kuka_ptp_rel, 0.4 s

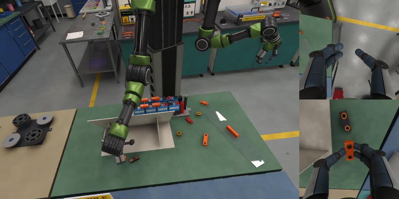R joints 45 22 56 -23 -110 -36, 371 -567 70, 1 -1 -100, 98 -19 2, 14, tips 0 -15 144, 12 17 146, -12 16 147. L joints 33 -12 130 -24 -86 -146, 338 440 267, 0 0 -100, 31 95 0, 29, tips 0 24 145, 12 -22 146, -12 -22 146. Torso joints 813. Base. Camera 833 -578 859, -67 29 -69, 46 88 -7

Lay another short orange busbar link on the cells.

R: PTP_REL {A1 -3.52, A2 -6.02, A3 14.08, A4 -6.35, A5 0.67, A6 -15.14}
R: GRIP(0.2)
L: PTP_REL {A1 0.07, A2 -0.02, A3 0.01, A4 0.05, A5 0.03, A6 -0.04}
